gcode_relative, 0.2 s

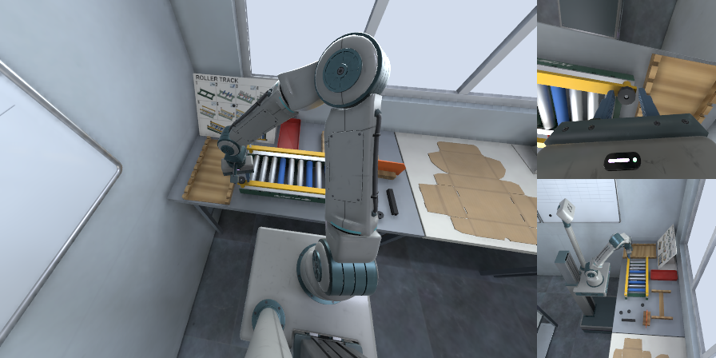R 352 322 108, 0 0 -100, -27 96 0, 42. Base. Camera -9 160 731, 52 7 -85, 14 -99 0

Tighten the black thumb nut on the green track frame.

G91 G1 X0.0 Y0.0 Z0.0 A-0.1 B0.0 C11.4 S42.4
